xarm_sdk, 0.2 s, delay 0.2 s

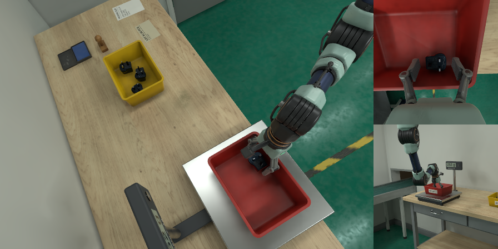R 470 176 971, 30 0 -95, 2 -100 0, 73. Base. Camera 677 310 1707, -10 -43 -90, -87 47 -13
arm.set_servo_cartesian([470.1, 176.4, 971.2, 179.7, -17.6, 1.1])
arm.set_gripper_position(646)
base.move(0.0, 0.0, 0.0)

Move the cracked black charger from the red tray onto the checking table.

arm.set_servo_cartesian([474.7, 176.6, 939.3, 179.9, -17.9, 1.1])
